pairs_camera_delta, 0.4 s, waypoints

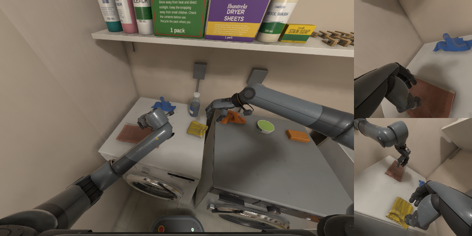R 196 -1 631, -11 68 73, -89 -40 24, 31, tips 17 23 124, 26 71 125, 6 71 124, -15 71 121. L -157 54 682, -6 63 77, 72 56 -41, 32, tips 16 -23 123, 26 -71 125, 6 -71 124, -15 -71 121. Base. Head 0 46. Camera 1477, 0 -70 -72

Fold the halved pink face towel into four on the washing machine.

R: position x=+0 y=+0 z=+0 thumb thumb_x=+0 thumb_y=+0 thumb_z=+0 index index_x=+0 index_y=-1 index_z=+0 middle middle_x=+0 middle_y=-1 middle_z=+0 ring ring_x=+1 ring_y=-1 ring_z=+0 | L: position x=+51 y=+47 z=+29 rotation rx=+4.7 ry=-13.0 rz=-14.2 grip=-1 thumb thumb_x=+0 thumb_y=+0 thumb_z=+0 index index_x=+0 index_y=+0 index_z=-1 middle middle_x=+0 middle_y=+0 middle_z=+0 ring ring_x=+0 ring_y=+0 ring_z=+0 | base forward=+0 left=+0 turn_left=+0.0
